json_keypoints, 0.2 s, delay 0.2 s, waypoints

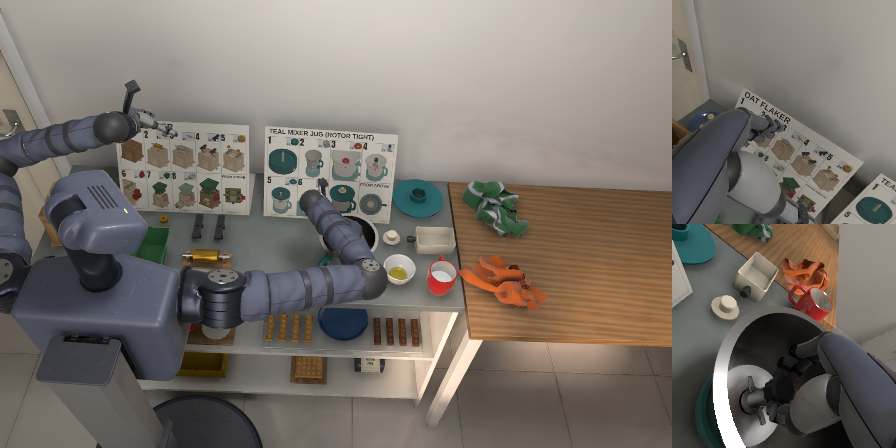R 462 -490 125, 0 0 -100, -2 -100 0, 24, tips 15 27 124, 24 66 125, 6 66 125, -10 42 56, -22 42 51. L 570 26 450, 47 -59 -66, -67 -73 17, 96, tips 15 12 123, 21 -106 124, 4 -106 125, -13 -107 122, -28 -104 102. Base. Camera -536 -444 1460, 63 0 -78, 5 -100 5
{"right": {"points": [461.9, -489.9, 245.1, 462.6, -468.0, 125.1, 461.6, -512.2, 125.2], "thumb": [15.1, 26.7, 124.3], "index": [24.4, 65.6, 125.2], "middle": [5.8, 66.3, 124.9], "ring": [-10.1, 42.5, 56.0], "little": [-21.7, 41.5, 51.1]}, "left": {"points": [513.3, 96.6, 528.7, 530.9, -15.9, 459.4, 608.3, 68.3, 439.6], "thumb": [15.0, 12.0, 123.1], "index": [21.1, -105.6, 124.2], "middle": [4.0, -106.2, 125.3], "ring": [-12.6, -106.9, 121.5], "little": [-28.2, -104.4, 102.2]}, "base": [0.0, 0.0, 0.000]}

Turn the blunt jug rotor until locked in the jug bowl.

{"right": {"points": [461.0, -489.6, 245.0, 465.5, -477.3, 124.9, 455.8, -504.9, 125.2], "thumb": [16.0, 37.5, 121.4], "index": [22.7, 58.6, 123.4], "middle": [5.8, 61.8, 123.5], "ring": [-10.3, 42.5, 55.9], "little": [-21.1, 40.7, 51.8]}, "left": {"points": [512.8, 96.2, 528.8, 530.5, -16.3, 459.5, 607.9, 67.8, 439.7]}, "base": [0.0, 0.0, -0.001]}
